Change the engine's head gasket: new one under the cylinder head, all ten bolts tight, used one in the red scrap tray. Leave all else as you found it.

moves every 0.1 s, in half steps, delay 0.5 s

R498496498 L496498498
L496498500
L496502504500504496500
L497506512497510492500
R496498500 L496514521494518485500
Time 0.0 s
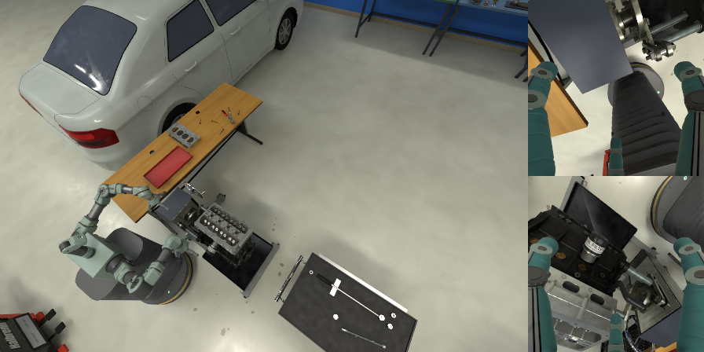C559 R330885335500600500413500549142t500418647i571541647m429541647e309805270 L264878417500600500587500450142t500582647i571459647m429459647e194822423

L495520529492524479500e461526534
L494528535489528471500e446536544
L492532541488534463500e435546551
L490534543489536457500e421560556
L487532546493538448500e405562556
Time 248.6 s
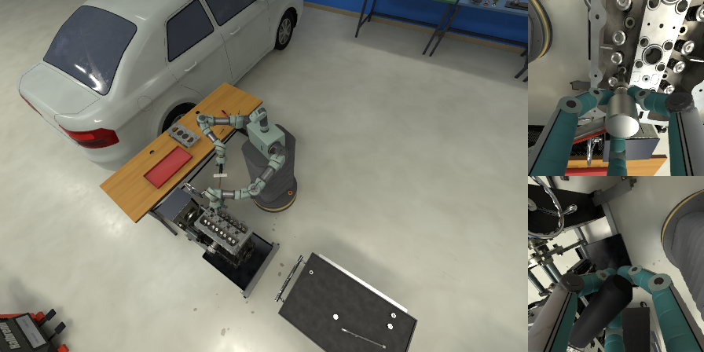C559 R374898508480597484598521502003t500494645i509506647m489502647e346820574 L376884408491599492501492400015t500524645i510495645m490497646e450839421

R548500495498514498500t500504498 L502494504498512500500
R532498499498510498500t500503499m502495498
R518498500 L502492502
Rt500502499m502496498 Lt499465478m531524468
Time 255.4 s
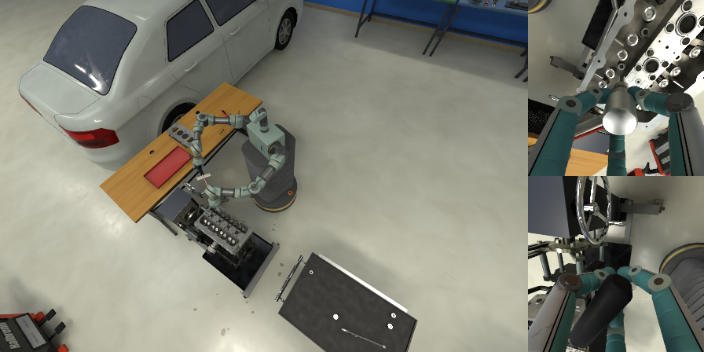C559 R330884498481596480586526544003t500491646i508505646m491505647e345822580 L376876408489599491545497411015t500524645i512495646m491497645e451834421

R637512518495538492500 L506496501498538496500
R638512510495538494500 L506494501496536496500
R639512504495536492500 L506494501498536496500
R638510496497536492500m500498499 L508494501495536494500
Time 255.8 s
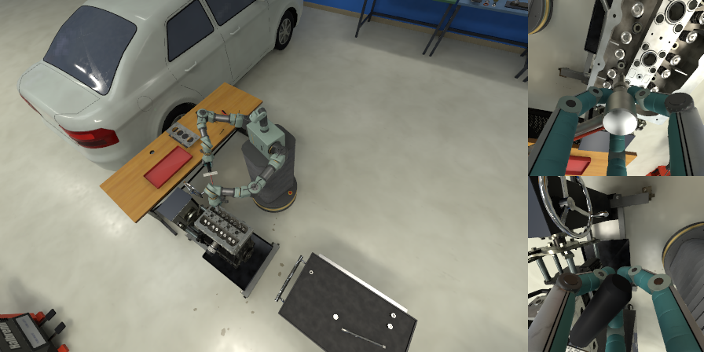C559 R349886506480596482594524526003t500490646i508505646m491504646e347816584 L377874408490599491526494404015t500524645i512495646m491497645e451833421

R638508490497536492500 L506496501497536494500
R621506485497534494500m500498499 L506494501496532496500
R595504486496526496500m500498500 L504494502498526498500
R565500489496520496500m501498500 L504494502498518498500
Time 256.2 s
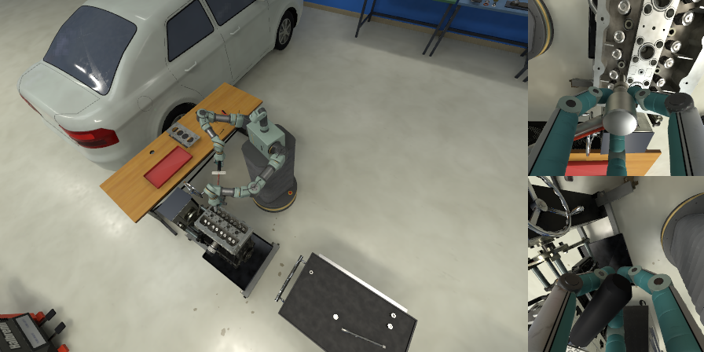C559 R372889509480597484598521504004t500490647i508505646m491504646e349809575 L377874408491599491504492400015t500524645i512495646m491497645e451834422

R546500495498514496500 L502494504500512498500t499465478i471523472
R530498499 L503492506500508498500
hold
Rm503496499
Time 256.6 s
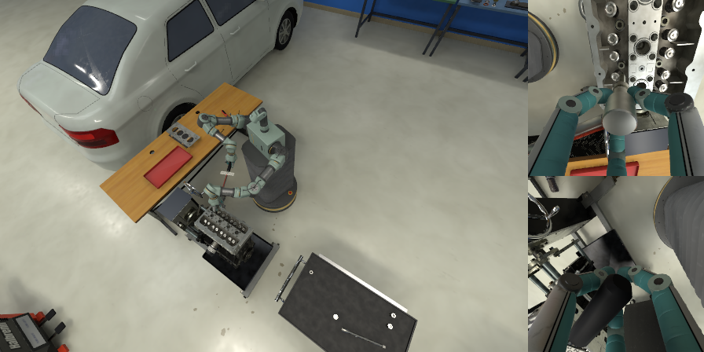C559 R397891507480597487597518481004t500490647i508505646m491505646e362799548 L378874408492599491481490402015t500524645i512495646m491497645e450836422

hold
hold
Rm503496498 B503501500
B512503500
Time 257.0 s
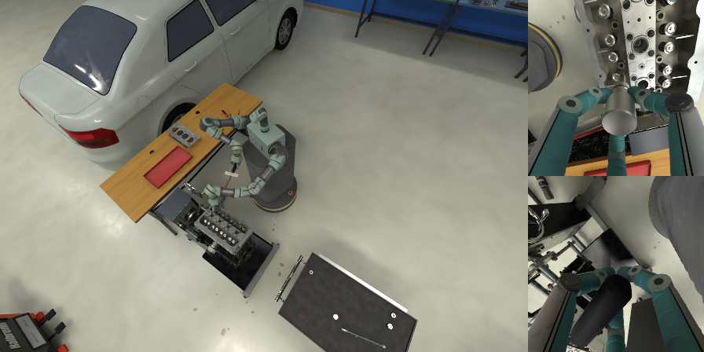C559 R405892505480597487595516474005t500490647i508505646m490506647e366797542 L378874408492599491474490404015t500524645i512495646m491497645e450836422

B525506500
Rm503496498 B536509500
L493504493 B540510499
Rm503496498 Lt499465479m528524471 B538510499
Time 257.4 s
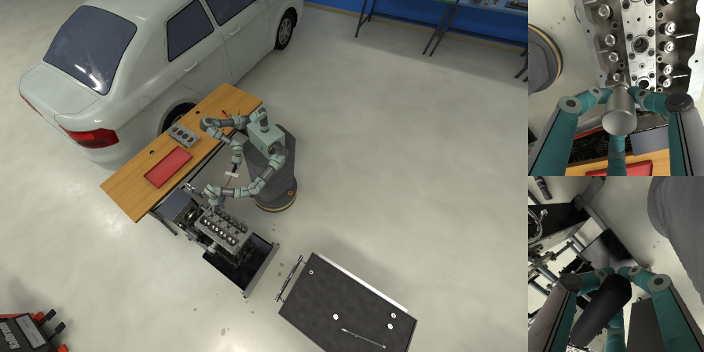C559 R405892505480597487595516473005t500490647i508505646m490506648e366797542 L378874408492599491473490404015t500524645i512495646m491497645e450836422

Rt500502499 B529508500
B516504500
Rm503496498
hold
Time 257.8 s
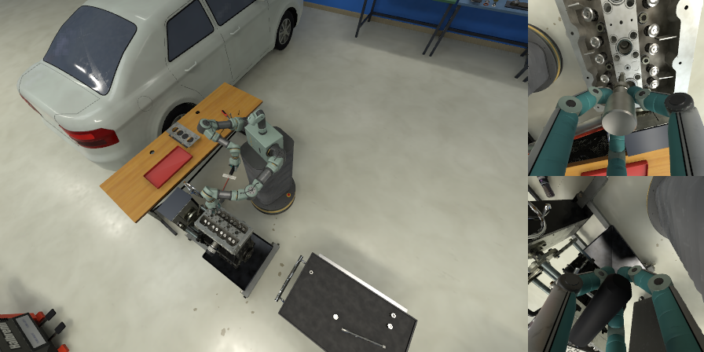C559 R397892495480597487595516473005t500490647i508505646m491505647e358798532 L370874398492599491473490404015t500524645i512495646m491497645e441836412

hold
Rm503496498
hold
hold
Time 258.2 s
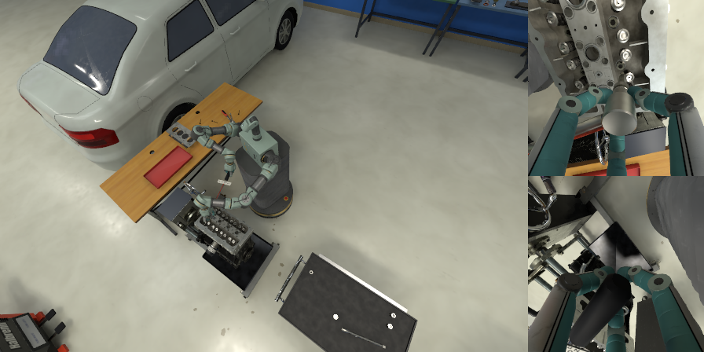C559 R392892488480597488595516473005t500489647i508505646m491505647e354797526 L365875391493599492473490404015t500524645i512495646m491497645e438836405

hold
hold
R504498502500500496500t500503498 L506494503498500496500
R504502496499498492500 L506500497499500492500
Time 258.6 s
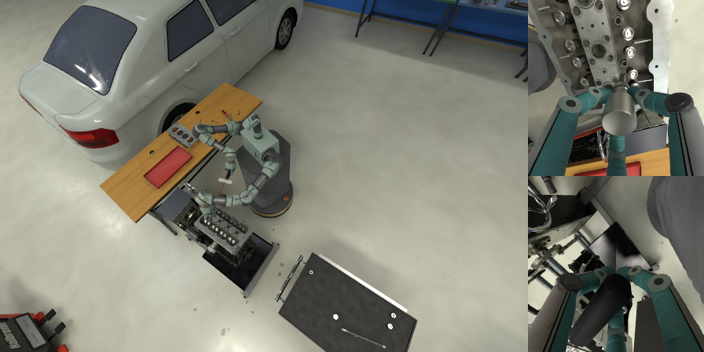C559 R393892489480597487595516473004t500489647i508505646m491505646e353798526 L365874392492599491473490404015t500524645i512495646m491497645e437836406

R499512494 L503512494499498492500
R498518496t500503499 L499520494
R498520498498500498500 L500522498500500498500
R502516500m502497498 L502516500
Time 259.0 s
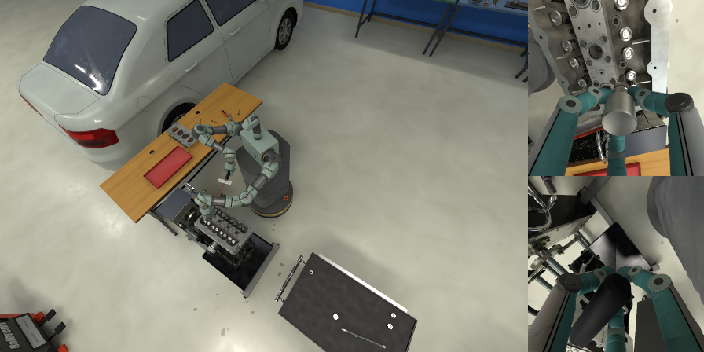C559 R393892489480597487595516473004t500489647i508505646m491505646e353797526 L365874392492599491473490404015t500524645i512495646m491497645e437836406

R504508502 L502506502
Rm501497499
L502494504
R500496504t500503499 Lt499465479i471523471
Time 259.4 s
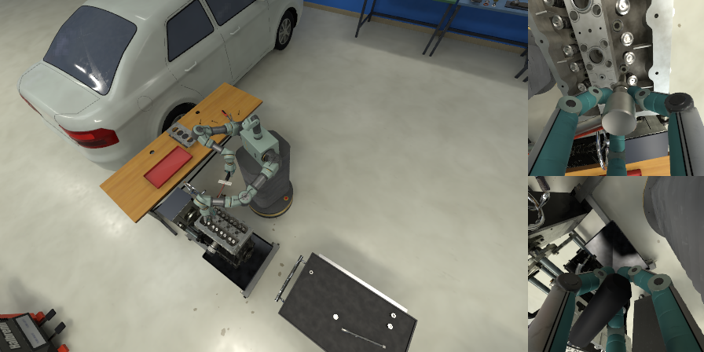C559 R392896488484598487596512474004t500489647i508505646m492505646e350802526 L365878391496600491473490404015t500524645i512495646m491497645e435837407

hold
R500496502
R500500500 L500500500
R498502498500502500500 L500506498
R498506498 L498510498
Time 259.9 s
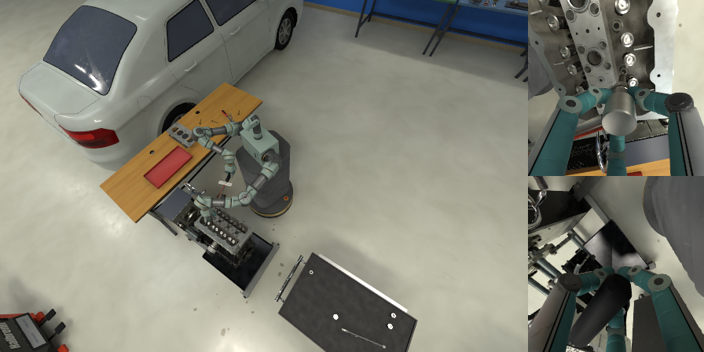C559 R393897487485598487596512474004t500490647i508505646m491505646e350804525 L365880391496600491473490404015t500524645i512495646m491497645e435838407

R498506498m501496499 L500506500
R500506500500500500500 L500504502
R500504502 L502502504
R502504502 L502504504
R502506502 L502504502
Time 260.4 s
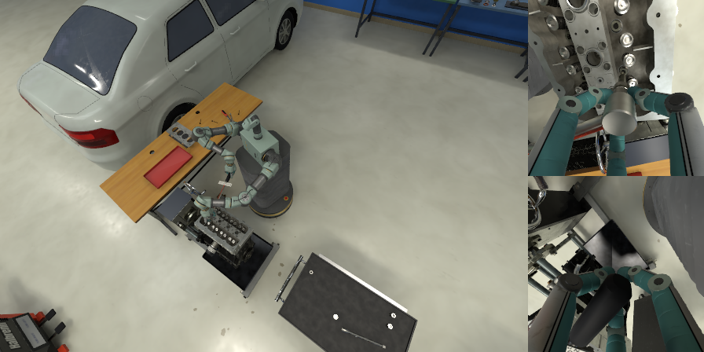C559 R392898487485598487596512474004t500490647i508505646m491505646e350804525 L365880390496600491473490404015t500524645i512495646m491497645e435839407

R502508500 L502506502
R500508500 L500506502
hold
L502498504
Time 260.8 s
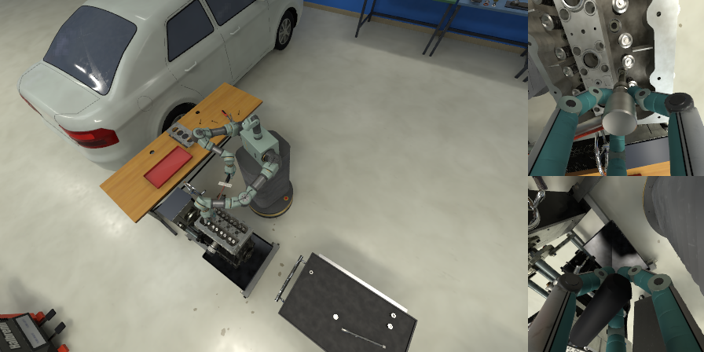C559 R392900487485598488596511474004t500490647i508505646m491505646e349806524 L364883390497600491473490404015t500524645i512495646m491497645e434840407

hold
hold
Rm500496499
R498496504m500496500 L502496504
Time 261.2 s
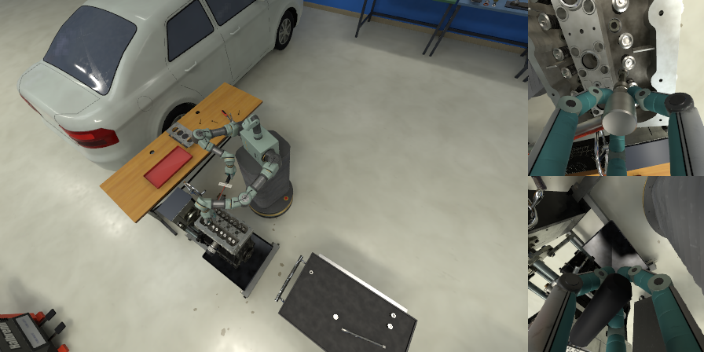C559 R392902486485598488596511474004t500490647i508505646m491505646e349808523 L364885389496600491473490404015t500524645i512495646m491497645e434842407

R481494508500496502500 L500496504502494500500
R459494512501490506500 L500496504502488500500
R445492516503486508500t500503498m501495499 L498496504502484502500
R441492516503486508500 L498496504502484502500
R443492514503488508500t500499500m502490497 L498496502502486504500
R443494512501490506500t500497501i500499500m502483496 L500496502502488504500
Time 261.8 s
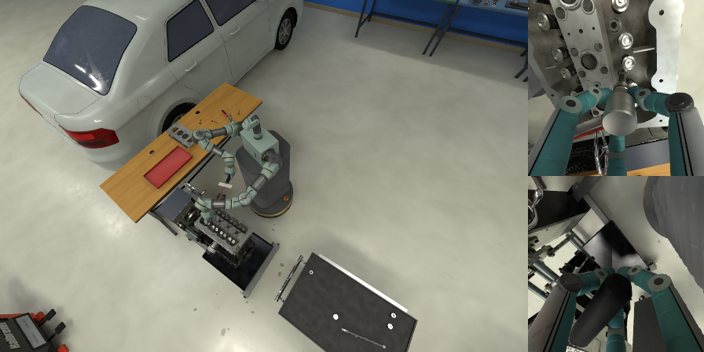C559 R391902486485598487596511474004t500490647i508505646m491506647e348808524 L364885389496600491473490404015t500524645i512495646m491497645e434842407

R445494510501494506500t500497502m504477495 L500496502500488504500
R447494510500496502500m505472494 L500496502500490502500
R447494510500496502500i499498499m507467493 L500496502500488500500
R445494510498496500500i498498499m508463492 L502496502502490500500t499465479i469522470m527525472
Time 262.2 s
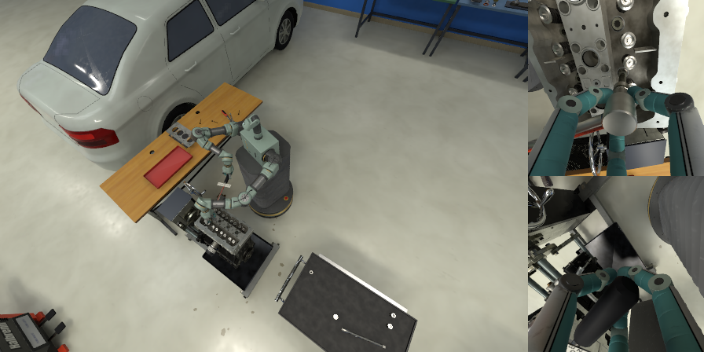C559 R385901488482598488597516483010t500493645i509506647m490518649e345809531 L364885389496600492481491402015t500524645i512496646m491497645e433841408

R441494510498498500500m509459490 L502496502500488500500
R439494508498500500500m511455489 L500496502500488500500
R437494509498500500500m512450487 L500496502500488500500
R437494511498500500500m513444486 L500496502500488500500
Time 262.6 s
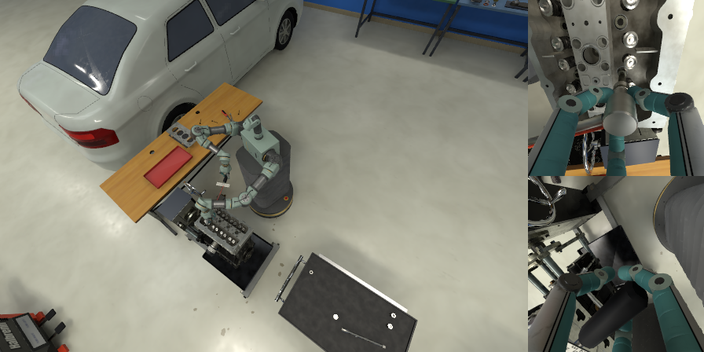C559 R380901489480597488598519490018t500490647i510506647m488526649e343809534 L364885389494600492486491401015t500524645i513496646m492496645e434842408

R433494509498500498500m514441483 L502496502500490500500
R431494509498500498500i498500500m516438480 L500496502500490500500i469520471m527526471
R430494507498500498500m517436478 L500496502502488500500
R432494507498500498500m517436476 L500496502502488500500
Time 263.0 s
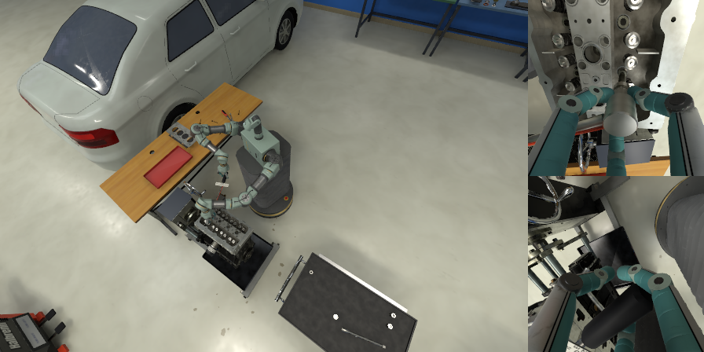C559 R375900489480597487598520496022t500489647i509505647m488534648e341810539 L363885389494600492491492401015t500524645i512497646m491496646e434841408

R432494507498500498500 L502496502500488500500
R434492507498500498500i496501499m516437476 L502496502500490500500
R432492507498500498500 L500496502500490500500
R432492505498498498500i495502498 L500496502502488500500i469520471m527527470
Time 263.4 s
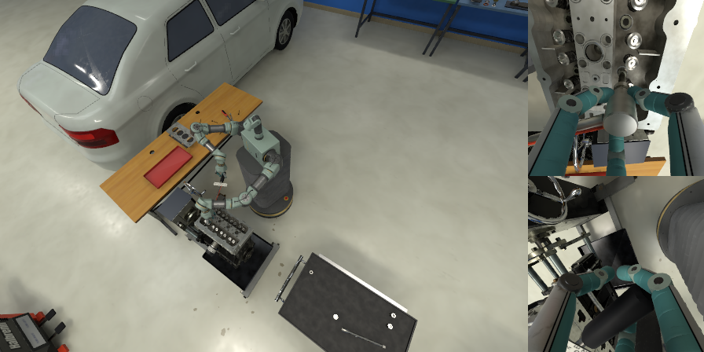C559 R370900489479597487598521501021t500490647i510504647m490534647e339811544 L363885389493599492496492400015t500524645i512497646m491496646e433841408

R428492504498498500500i494503498 L500496502502488500500
R424490504498496500500m515438476 L500496502500486500500
R420488502498496500500i494504499 L500496502500486500500
R415486499500494500500i493504499 L500496502500484502500
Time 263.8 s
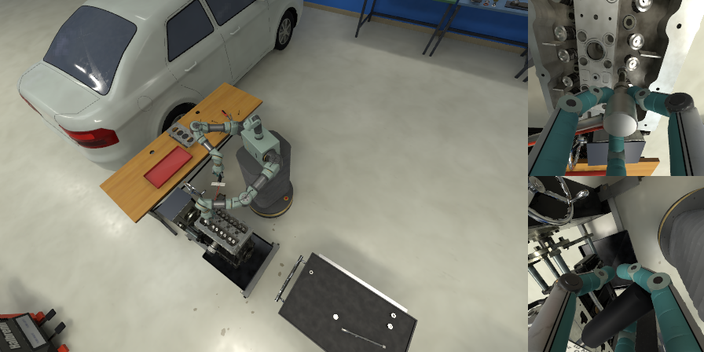C559 R364899489479597486597522506020t500489647i511503647m493531646e337813550 L363885389493599493502493400015t500524645i512497646m491496646e434841408

R409486497500492500500i493505499 L500496502502482502500
R403484494500492500500 L500496502502482502500
R398484491498490500500i492505498m514438476 L500496502502480502500
R394482487498488502500i491505498 L498496502502478502500i468519471m526528470
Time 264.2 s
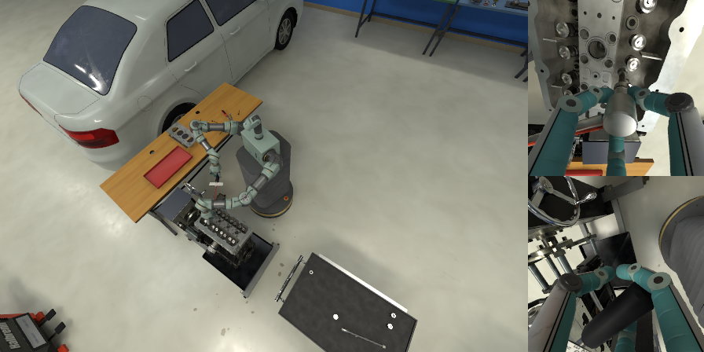C559 R359899489480597486597522512019t500489647i511503647m493531646e336814553 L363885389493600493507494400015t500524645i512496646m491496646e433841408

R389480481498486502500i491506497m514439475 L500496502502476502500
R387478478498486502500i490506497 L500496502502476502500
R382476472500486502500 L500496502502474502500
R382476468500484502500i489507497 L498496502502474504500
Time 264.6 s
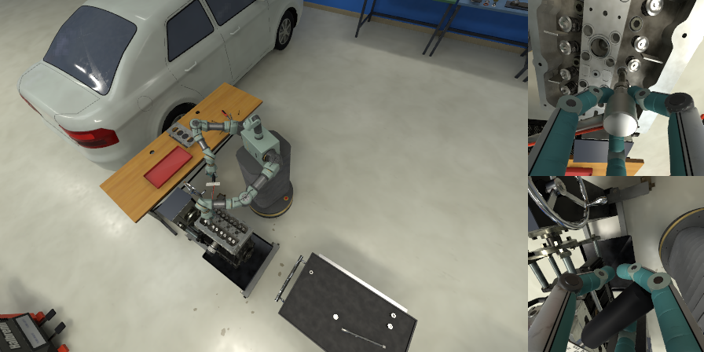C559 R348897488480597486595523522020t500489647i511503647m494531646e334817559 L363885389492599493517494402015t500524645i512496646m491496646e434841407

R379474460500482502500m512440477 L498496502504472504500
R379472454500480502500i488508497 L498496502504470504500
R376470449500480504500i487508497 L498496502504468504500
R380470444502478504500i486508497m509442479 L498496502502468504500
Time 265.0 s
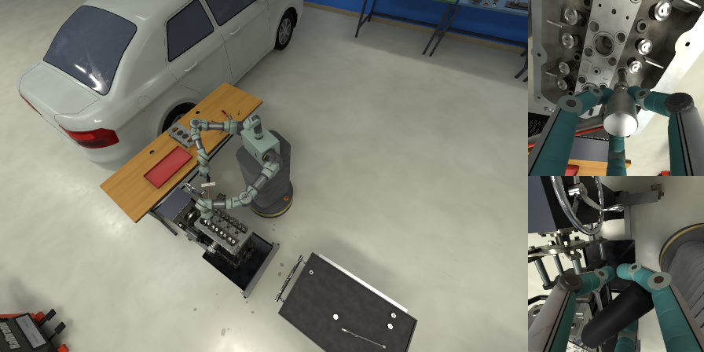C559 R337896486480597484591524533019t500489647i511503647m495529645e333820562 L363885389492599493528496404015t500524645i512496646m491496646e434840407

R391470443502480504500i485507496 L500496502502470504500
R408472447502484502500i485504495 L500496502502474504500
R429474455500488502500i490500496m509461479 L500496502502480504500
R448476467498492500500i503494500m508470482 L500496502502486502500
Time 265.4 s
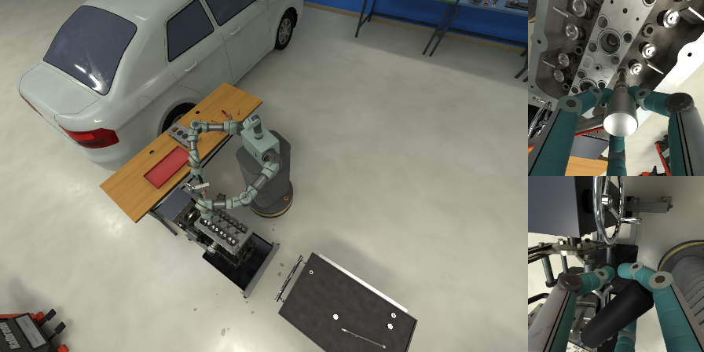C559 R321894480481597482585525546018t500489647i513504647m498527644e332824560 L362885389491599493542498409015t500524645i512496646m491496646e435840407

R468478479498498500500t500504498i508493502m507472484
Rt500506497i508495502m506473485
R487482493t500507497i504498501m505474486
Rt500508497i502498500m503475487
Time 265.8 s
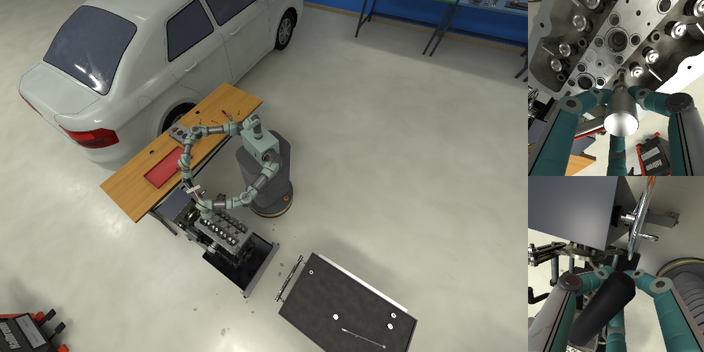C559 R304891471482597482576526560003t500488648i503513646m498499642e333828550 L362885388490599493558500418015t500524645i511496646m490497646e436839406

Ri501499500m502476488
R492484499t500509496m501477489 L500496504
R507486509498510498500t500509496m500478490 L503494506498506502500
R520486520498516498500m499478491 L507492509496510504500
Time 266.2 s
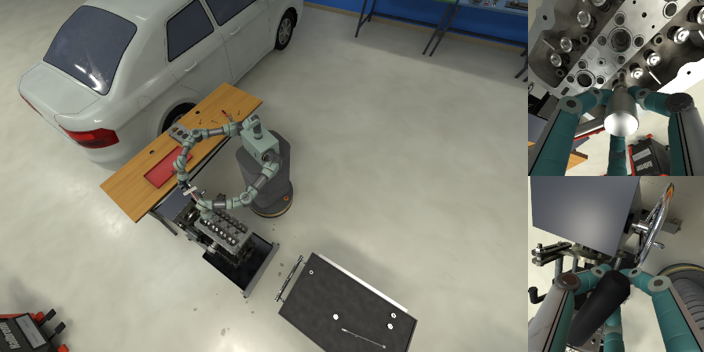C559 R299890467482597481572526564003t500485648i507507646m497497643e334830545 L362885388490599493563501422015t500524645i511496646m490497646e436839406

R522480520t500510495m499479492 L507486509496510504500i470520472m528525470
R513472513m497480494 L507480507
R505464508t500511495m496481495 L505474508
R505462506498506496500t500512494m495482495 L505472508
R518472514498510496500m494484496 L505474506500506500500
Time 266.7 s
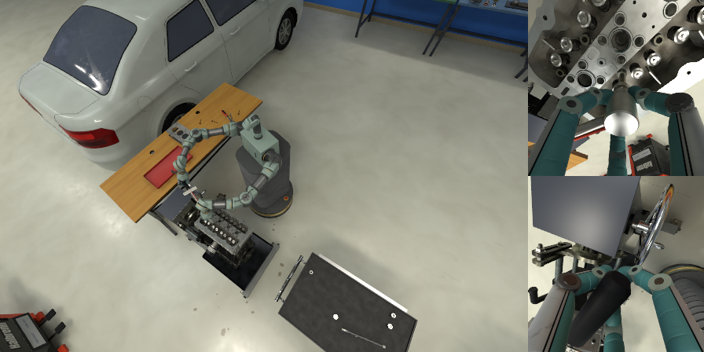C559 R299890467482596481573526564003t500487648i509505646m496498643e334830545 L362884388490599493562501422015t500524646i511496646m490498646e437839406

R535484525498514496500t500514493m493486497e500482520 L507478505500510498500i472521473m530525469
R552496535498518498500t500515493m491487498e499480530 L506486503498516498500
R560500538498520496500t500515493m491489499 L506490503498518498500
R571508543496524496500t500515493m490490499 L504494504498522498500
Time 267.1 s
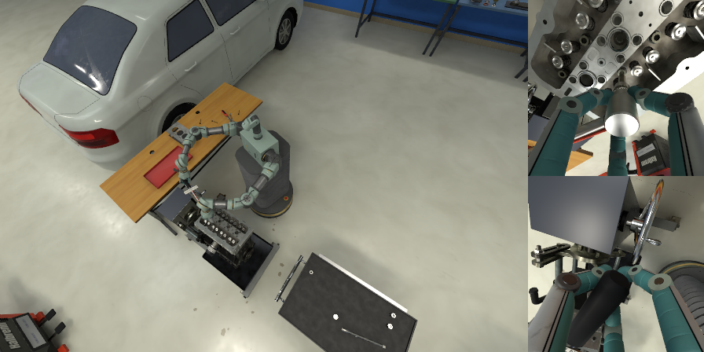C559 R302888470481596481576527560005t500486648i509505646m495496643e333827549 L363883389488599492559500419015t500524646i510495645m489498646e439839404

R579508544496526496500t500515493m490491500 L504494504498524498500
R591512547495530494500t500514493m492491500 L504494504498526496500
R601510546497532494500t500513494m494491500 L506494503498528496500
R615514544497536492500m495491499 L507494505498532496500
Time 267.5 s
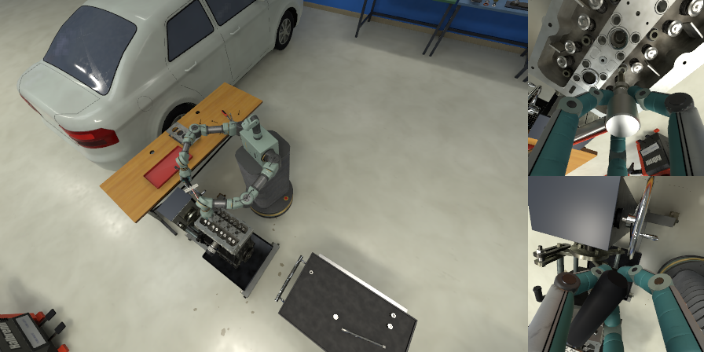C559 R306885473481596481579526555005t500486648i509505646m494496643e333824554 L363880390488599492555500416015t500524646i510495645m489498646e439837404

R623514541497538494500m497491499 L507496505496534496500
R631516537495540492500t500510495m498491498e510466485 L506494503496536496500t499465478i473521473m530524468
R634512530495540494500t500508496m499492498 L506494503496536496500
R637512522495540492500m500492498 L506494503498536496500
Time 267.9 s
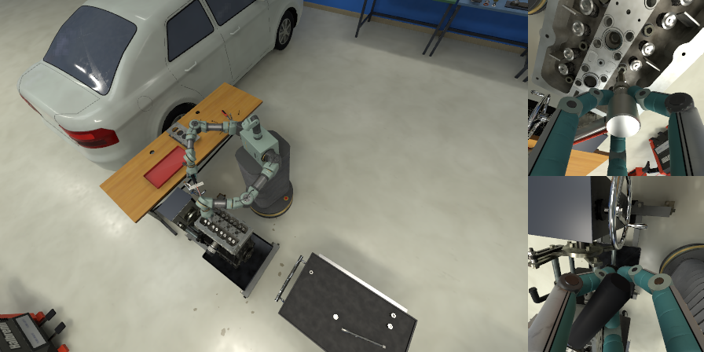C559 R321888481480596482587526542004t500492645i509505646m488499646e333820563 L363880390489599492540497409015t500524646i510495645m489498646e438838405

R638512516497540494500t500507497m501493498 L506494501498536496500
R638512508497540492500t500506497m501493498 L506494501497536494500
R637512502497538494500m502493498 L506494501496536496500
R638510494495538492500t500505498m503494498 L506494501496536496500
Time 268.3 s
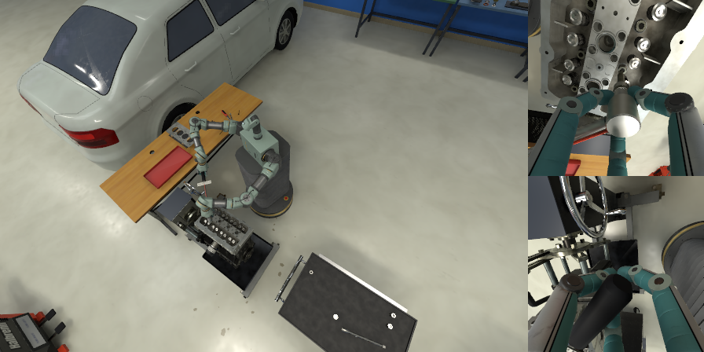C559 R339891488480597484594524525004t500493645i509506646m487501647e334816564 L364880390490599492523495403015t500524646i510495645m489498646e438838405

R633510488495538492500 L506494501496534496500t499465478i473522474m531524468
R611506486495532494500t500504498m504495497 L506494501498528496500
R581502489498524496500t500504498 L506494501498520498500
R554500494498516496500t500503498m505496497 L504494502498514498500
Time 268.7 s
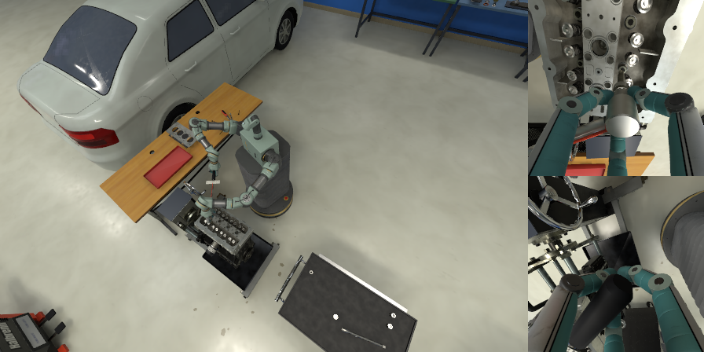C559 R362894491479597486598521502004t500493645i509506646m487502647e338809552 L364880390491599493501493400015t500524645i510495645m489497646e437839405

R538498496498512496500 L502492502498510498500
R522498500t500502499m505497498
Rt500501499
Rm505497497
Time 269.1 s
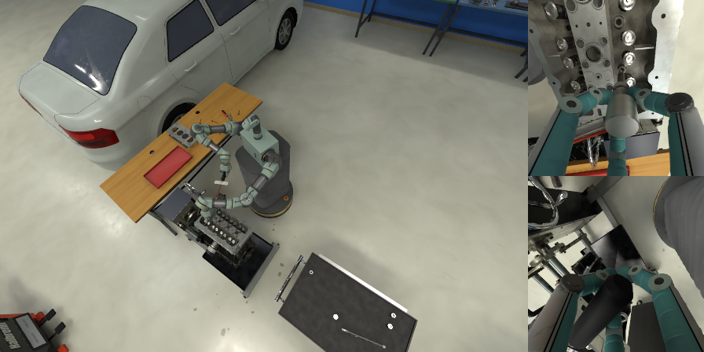C559 R384897489480597488597518481004t500493646i509506646m488503647e348802531 L364880390492599493480491402015t500524645i510495645m490497646e437840406

Rt500501499m505497497
Rt500501500
Rm504498499
R502502502t500501500 L504496500500498502500
